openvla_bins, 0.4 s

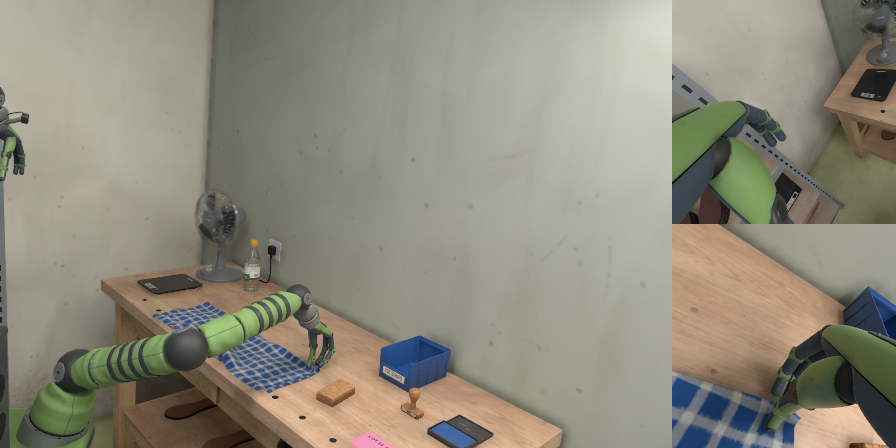R -68 428 1734, -15 97 17, 79 1 61, 21, tips 15 23 147, 23 59 143, 6 60 143. L -962 -149 1664, -10 97 21, 19 23 -95, 118, tips 15 27 141, 23 -110 144, 6 -110 144. Camera 816, 10 -97 -21

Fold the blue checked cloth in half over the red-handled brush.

134 127 132 128 128 128 77 128 127 128 128 128 128 128 129 128 128 128 128 128 128 128 255 128 128 128 128 128 128 128 128 128
